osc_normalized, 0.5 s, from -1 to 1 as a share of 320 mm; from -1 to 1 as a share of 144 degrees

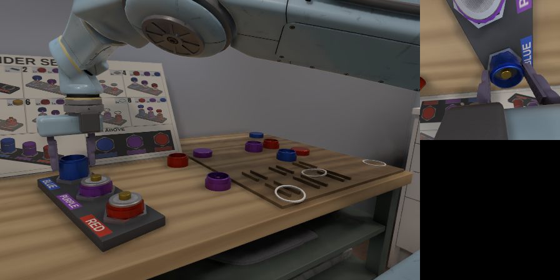R 633 363 51, -1 0 -100, -9 100 0, 51. Base. Camera 73 430 206, 83 -51 -21, -52 -85 2

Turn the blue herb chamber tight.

[0.005, 0.005, 0.000, 0.000, 0.001, 0.053, -0.16, 0.000, 0.000, 0.000]
